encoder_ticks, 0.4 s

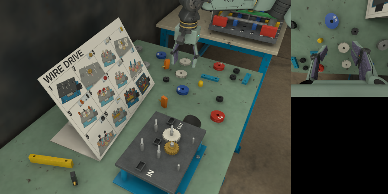R joints 43 105 -86 87 -75 95 -47, 780 21 915, -1 0 -100, 100 4 -1, 69. Torso joints 613. Base. Camera 484 856 1467, 38 -66 -65, -87 -49 0
2536,3238,1069,3040,1192,3124,1516,69,613,0,0,2048

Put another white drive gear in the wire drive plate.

2595,3206,1041,2940,1151,3117,1357,69,613,0,0,2048
